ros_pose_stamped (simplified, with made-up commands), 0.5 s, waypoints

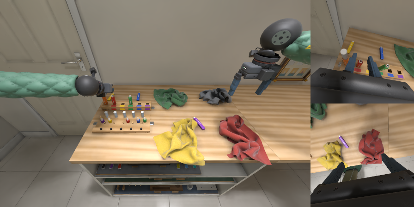R 536 -400 260, 0 0 -100, 0 -100 0, 110. L 727 257 162, 80 -4 -60, -5 -100 0, 33. Base. Camera 144 -4 532, 77 -2 -64, -3 -100 0
right_pose: {position: {x: 0.5359, y: -0.3996, z: 0.2604}, orientation: {x: 1.000, y: 0.000, z: -0.001, w: 0.000}}
right_gripper: {position: 0.1100}
left_pose: {position: {x: 0.7270, y: 0.2570, z: 0.1616}, orientation: {x: 0.894, y: -0.023, z: 0.447, w: 0.012}}
left_gripper: {position: 0.0327}
base: {forward: 0.0000, left: 0.0000, turn_left: 0.000}

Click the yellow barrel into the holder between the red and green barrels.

right_pose: {position: {x: 0.5363, y: -0.3995, z: 0.2599}, orientation: {x: 1.000, y: 0.000, z: -0.001, w: 0.000}}
left_pose: {position: {x: 0.7689, y: 0.2721, z: 0.1801}, orientation: {x: 0.960, y: -0.044, z: 0.275, w: 0.013}}
